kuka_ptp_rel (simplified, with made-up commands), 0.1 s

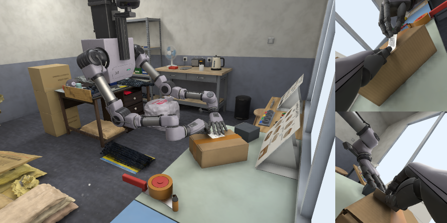R joints 22 -2 77 75 -55 -75, 630 -38 137, 44 60 -67, 39 54 75, 0, tips 15 40 124, 21 53 125, 5 51 124, -11 49 121, -29 49 109. L joints 42 -2 47 50 -68 -75, 654 89 62, 13 -27 -95, -40 87 -30, 30, tips 55 -104 75, 30 -144 97, 5 -155 100, -20 -144 99, -45 -123 84. Torso joints 436. Base. Camera 884 -1051 646, -40 85 -35, 91 42 -3

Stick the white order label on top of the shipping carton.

R: GRIP(0.1)
R: SET_thumb({thumb_x -1.0, thumb_y -5.0, thumb_z 2.0})
R: SET_index({index_x 0.0, index_y 3.0, index_z 2.0})
L: PTP_REL {A1 -0.05, A2 0.01, A3 0.08, A4 -0.01, A5 -0.03, A6 0.03}
L: GRIP(29.2)
